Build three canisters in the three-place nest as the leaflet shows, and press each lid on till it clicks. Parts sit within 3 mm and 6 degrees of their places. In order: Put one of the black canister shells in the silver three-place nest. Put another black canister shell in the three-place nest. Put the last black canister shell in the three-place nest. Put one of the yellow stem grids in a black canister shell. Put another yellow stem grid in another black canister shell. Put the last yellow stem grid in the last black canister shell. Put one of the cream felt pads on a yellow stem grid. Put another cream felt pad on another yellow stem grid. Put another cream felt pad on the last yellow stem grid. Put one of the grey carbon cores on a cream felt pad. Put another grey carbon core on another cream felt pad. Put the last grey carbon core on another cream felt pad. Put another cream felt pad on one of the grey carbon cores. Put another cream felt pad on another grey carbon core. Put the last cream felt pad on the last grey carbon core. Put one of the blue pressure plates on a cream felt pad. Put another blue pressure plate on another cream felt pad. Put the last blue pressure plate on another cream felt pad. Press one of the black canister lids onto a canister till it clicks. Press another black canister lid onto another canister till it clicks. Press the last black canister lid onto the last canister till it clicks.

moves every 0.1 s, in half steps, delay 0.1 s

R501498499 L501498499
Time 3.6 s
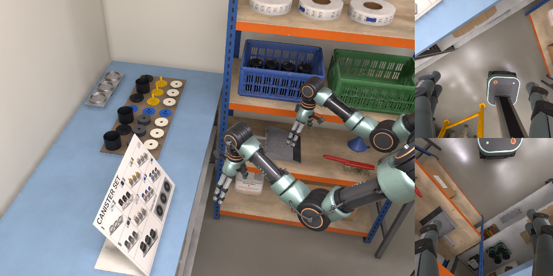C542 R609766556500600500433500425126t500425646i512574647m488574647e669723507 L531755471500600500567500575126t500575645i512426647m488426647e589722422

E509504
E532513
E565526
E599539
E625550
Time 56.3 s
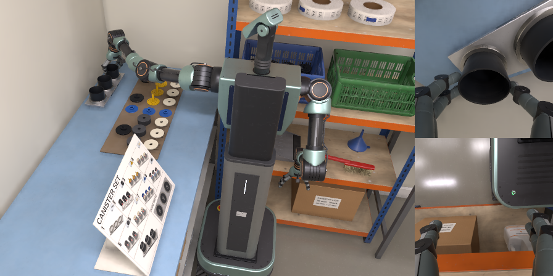C542 R631890595500600501401500517126t500425646i512574647m488574647e621790528 L378791718474594523434500425070t500545646i512457647m488459647e443745643

Lt500501500i500499500m500499500
Lt500502500i500497500m500498500
Lt500504500i500496500m500496500
Lt500505500i500495500m500494500
Lt500505500i500494500m500492500
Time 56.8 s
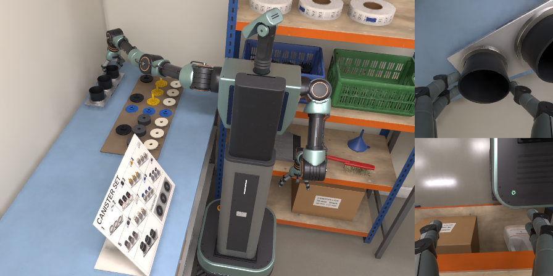C542 R631890595500600501401500517126t500425646i512574647m488574647e621790528 L378791718477595521434500425075t500547646i512455647m488457647e445741647

Lm500494500
hold
hold
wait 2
L501486499
L503474497t500493500i500503500m500504500
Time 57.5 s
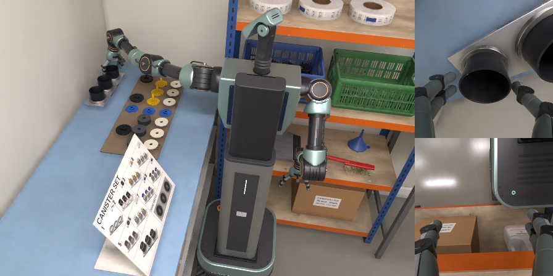C542 R631890595500600500401500517126t500425646i512574647m488574647e621790528 L378791718476595521434500425086t500552646i512449647m488449647e445741647

L509466494t500485500i500511500m500511500
L517464492m500511500
L533470491t500492500i500511500m500512500
L553480488500498500500i500512500m500512500
L568488484t500493500i500512500m500512500
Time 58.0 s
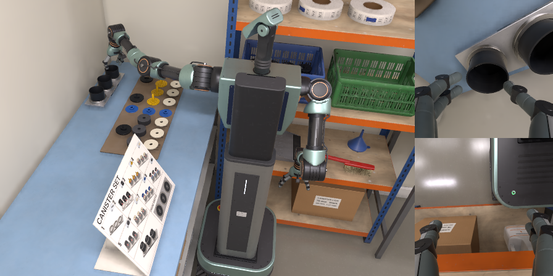C542 R631890595500600500401500517126t500425646i512574647m488574647e621790528 L381784718476595521434500425062t500539646i512460647m488460647e443744643

L578490483t500489500i500512500m500512500
L582494482500498497500t500488500i500513500m500513500
L587496480t500487500i500512500m500511500
L587496480500498497500t500494500i500506500m500506500
L585496482501496499500t500494500i500504500m500504500
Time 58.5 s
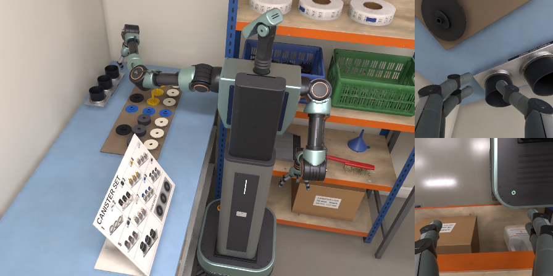C542 R631890595500600500401500517126t500425646i512574647m488574647e621790528 L401783714475595520435499424032t500526646i512477647m488478647e435748628

L585498482t500497499i500503499m500503499
L585498482500498497500t500498500i500502500m500501500
L585498485500498497500t500498500
L582500485t500499500
L579502484499498499500
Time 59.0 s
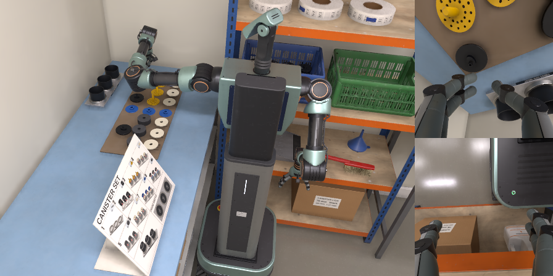C542 R631890595500600501401500517126t500425646i512574647m488574647e621790528 L424783710475595520437500422022t500520646i512481647m488481647e431744621

L578502483500496500500
L570504486
L557506487
L544506491
L533506494
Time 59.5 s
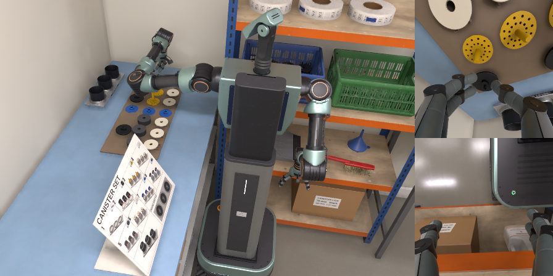C542 R631890595500600500401500517126t500425646i512574647m488574647e621790528 L441784706475595519439500421022t500520645i512482647m488481647e434752622

L521504496
L510502496499498499500
hold
hold
hold
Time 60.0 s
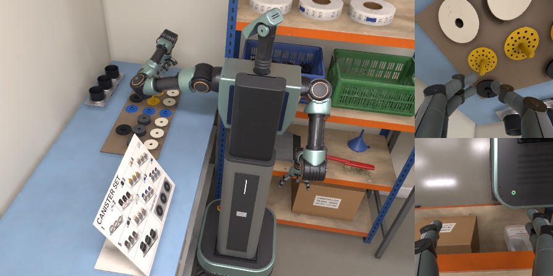C542 R631890595500600501401500517126t500425646i512574647m488574647e621790528 L447786705475595519439500420022t500520645i512482647m488481647e436756624

hold
hold
L500498500
hold
L501498499
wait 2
L500510497
L500524497t500496500i500505500m500505500
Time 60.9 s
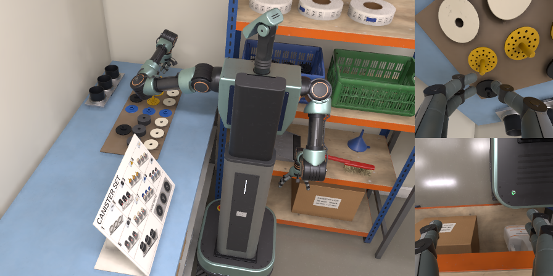C542 R631890595500600501401500517126t500425646i512574647m488574647e621790528 L447786706475595519439500421022t500520645i512482647m488481647e436757624

L501532499t500495500i500506500m500506500
L501534499t500495500i500506500m500506500
L501526499t500495500i500506499m500506499
L501516499t500495500i500506500m500506500
Lt500495500i500506500m500506500
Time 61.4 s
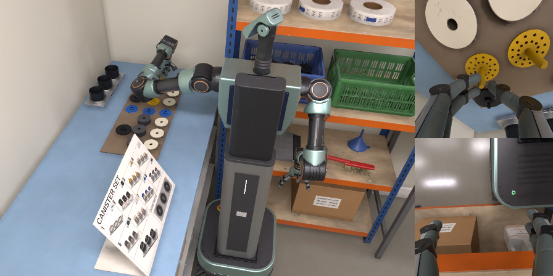C542 R631890595500600500401500517126t500425646i512574647m488574647e621790528 L447794706475595519439500420010t500514645i512488647m488487647e437759622

Lt500495500i500505500m500505500
Lt500499499i500502499m500501499
Lt500498499m500502499
hold
hold
L500484497
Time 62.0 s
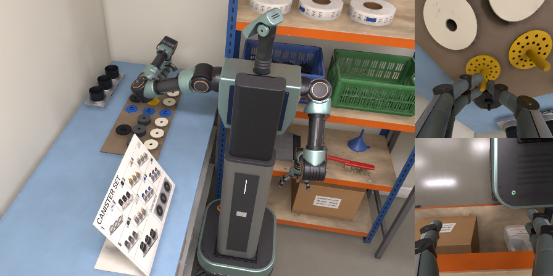C542 R631890595500600500401500517126t500425646i512574647m488574647e621790528 L447795706475595519439500421004t500512646i512491647m488491647e437760622

L496468499501502501500
L480458502
L459454506500502500500
L435454510
L419456511500502500500
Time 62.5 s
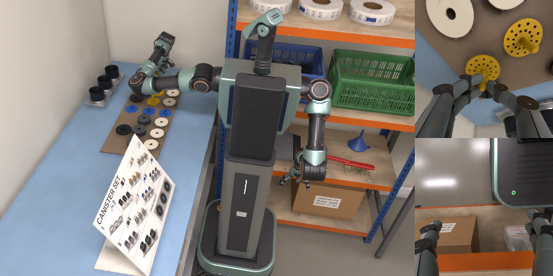C542 R631890595500600501401500517126t500425646i512574647m488574647e621790528 L442788706475595519438500421004t500511646i512491647m488491647e434753622

L408460514500502500500
L408466514501504499500
L405470517
L402470517501502501500
L404476515499502501500
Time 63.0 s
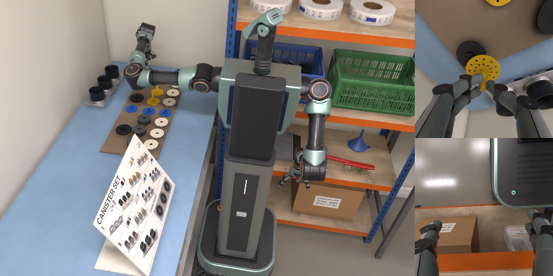C542 R631890595500600501401500517126t500425646i512574647m488574647e621790528 L418778710477595520437501423003t500511646i512491647m488491647e431742622

L401476515499502501500
L408480517501504501500
L409482515
L419486514500502503500
L430490511
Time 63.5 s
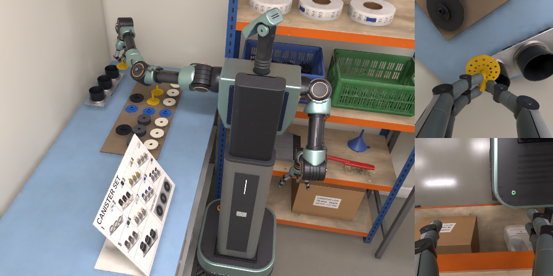C542 R631890595500600501401500517126t500425646i512574647m488574647e621790528 L394774714478595521435501424003t500511646i512492647m488491647e438745636

L446496510
L459500506500502503500
L479500504
L493496501500500503500
hold
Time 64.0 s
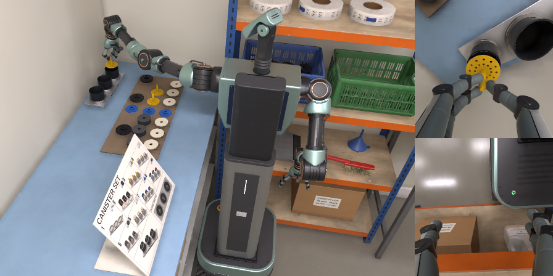C542 R631890595500600500401500517126t500425646i512574647m488574647e621790528 L379773717479596521433501426003t500511646i512492647m488491647e444734648

hold
hold
hold
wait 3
L500504497
L499516499499500499500
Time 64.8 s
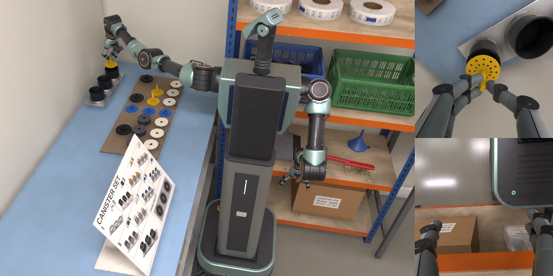C542 R631890595500600500401500517126t500425646i512574647m488574647e621790528 L378773717478595520433500425003t500511646i512492647m488491647e444734648

L499532499
L501544499
L501552499
L501548499
L503540497
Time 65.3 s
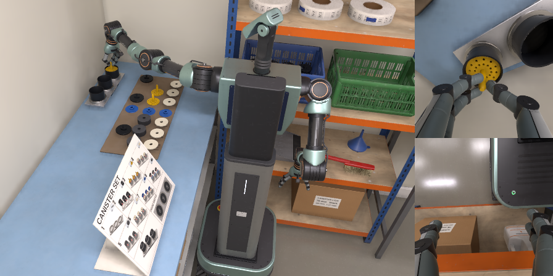C542 R631890595500600500401500517126t500425646i512574647m488574647e621790528 L378783717479596519433500425003t500511646i512492647m488491647e445736649

L503528497i500501500
L503514497t500499500i500501500m500501500
Lt500501500i500499500m500499500
Lt500502500i500498500m500498500
L500496497t500504500i500496500m500496500
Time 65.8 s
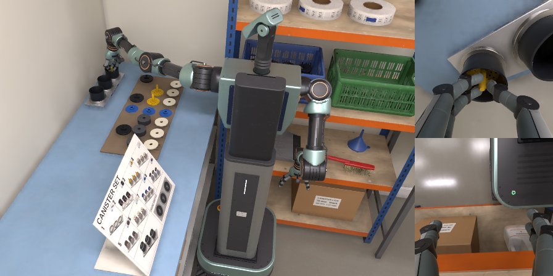C542 R631890595500600500401500517126t500425646i512574647m488574647e621790528 L378790717479596520433500425004t500512646i512491647m488490647e445739648

Lt500504500i500495500m500496500
Lt500502500m500496500
Li500497500
Li500497500
hold
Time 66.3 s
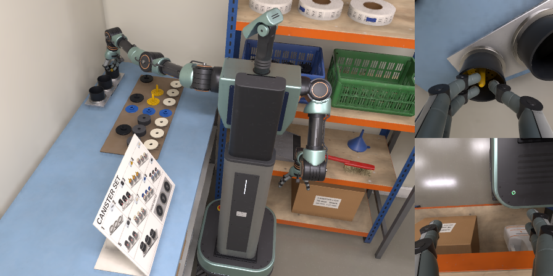C542 R631890595500600500401500517126t500425646i512574647m488574647e621790528 L378790717479596520433500425012t500516646i512487647m488486647e445738648

hold
L503482497i500498500
L506466497500498500500t500504499i500494500m500497499
L518456499500492500500m500496499
L535456499500484500500t500504500i500497500
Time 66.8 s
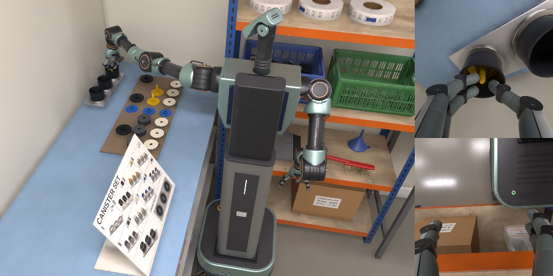C542 R631890595500600500401500517126t500425646i512574647m488574647e621790528 L378788717479596520433500425014t500516646i512485647m488485647e445738648

L555470497499474499500m500498500
L571484496499466499500
L577492493500464497500
L574496487499464496500
L572498483499462496500
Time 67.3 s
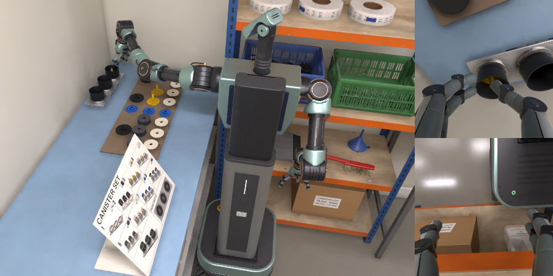C542 R631890595500600500401500517126t500425646i512574647m488574647e621790528 L392781717475596513454500411022t500520646i512481646m488481646e443748642

L570498480499462496500
L567498477500462497500
L566498476501462499500
L564500471509464497500
L563500467514466497500
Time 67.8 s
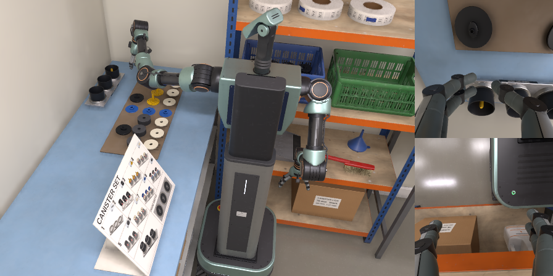C542 R631890595500600500401500517126t500425646i512574647m488574647e621790528 L410781712473596504487501401022t500520646i512481646m488481646e442754638

L560500462516466496500
L559500460516468493500
L557500461512468489500
L554500461506468486500
L547500463499468482500
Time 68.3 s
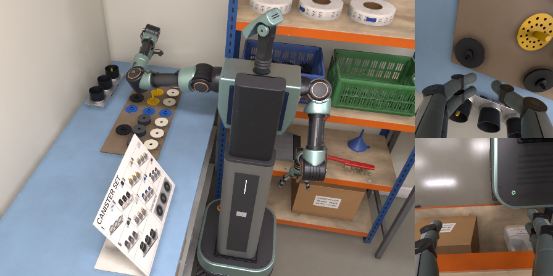C542 R631890595500600501401500517126t500425646i512574647m488574647e621790528 L426782703475596509517513402022t500520646i512481646m488481646e431745622

L542502465492468480500
L539502465488468481500
L539504463486468486500
L539506454485468493500
L538506453486468500500
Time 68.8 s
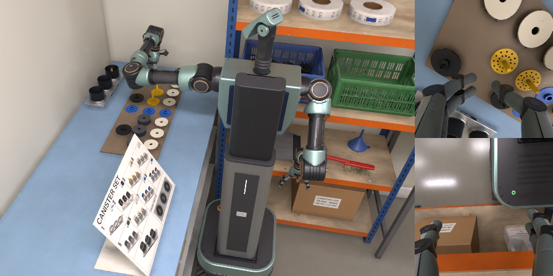C542 R631890595500600500401500517126t500425646i512574647m488574647e621790528 L438784693488599496546502411022t500520646i512481646m488481646e429739619

L532506458491474508500
L522508471497484514500
L512504483
L504500493500498503500
hold
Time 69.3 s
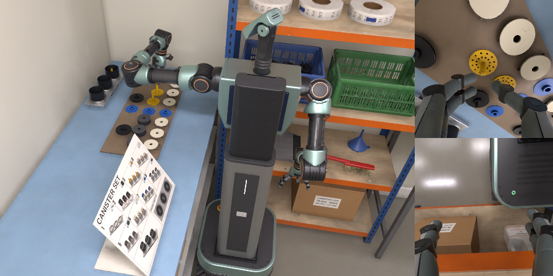C542 R631890595500600501401500517126t500425646i512574647m488574647e621790528 L444786685484598487562500421022t500520646i512481646m488481646e428735617

hold
hold
hold
L503510500
L501524499t500495500i500504500m500504500
L501532499i500505500
